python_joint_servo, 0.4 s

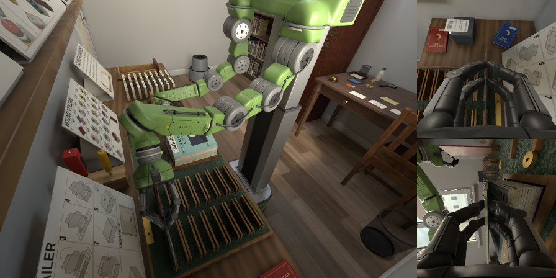R joints 5 -12 57 37 117 -114 120, 491 17 116, 0 98 -18, 0 -18 -98, 0, tips 19 -7 146, 18 7 146, -18 7 146, -18 -7 146. L joints 12 39 30 43 96 123 -67, 645 484 234, 1 67 -74, 100 -1 0, 0, tips 18 6 146, 18 -6 146, -18 -8 146, -18 6 146. Torso joints 727. Base. Camera 655 717 695, -33 -67 -66, -91 40 5
right.servo_j([0.080, -0.202, 0.997, 0.654, 2.043, -1.996, 2.093])
right.gripper.move(0.000)
right.move_thumb(0.019, -0.007, 0.146)
right.move_index(0.018, 0.007, 0.146)
right.move_middle(-0.018, 0.007, 0.146)
right.move_ring(-0.018, -0.007, 0.146)
left.servo_j([0.207, 0.685, 0.527, 0.759, 1.678, 2.140, -1.162])
left.gripper.move(0.000)
left.move_thumb(0.018, 0.006, 0.146)
left.move_index(0.018, -0.006, 0.146)
left.move_middle(-0.018, -0.008, 0.146)
left.move_ring(-0.018, 0.006, 0.146)
torso.move(0.727)
base.move(0.000, 0.000, 0.000)

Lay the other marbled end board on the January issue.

right.servo_j([0.080, -0.205, 1.001, 0.656, 2.045, -1.997, 2.097])
right.gripper.move(0.001)
right.move_thumb(0.019, -0.008, 0.146)
right.move_index(0.018, 0.008, 0.146)
right.move_middle(-0.018, 0.008, 0.146)
right.move_ring(-0.018, -0.008, 0.146)
left.servo_j([0.208, 0.715, 0.588, 0.731, 1.627, 2.213, -1.249])
left.move_thumb(0.018, 0.004, 0.144)
left.move_index(0.018, -0.003, 0.144)
left.move_middle(-0.018, -0.003, 0.145)
left.move_ring(-0.018, 0.001, 0.144)
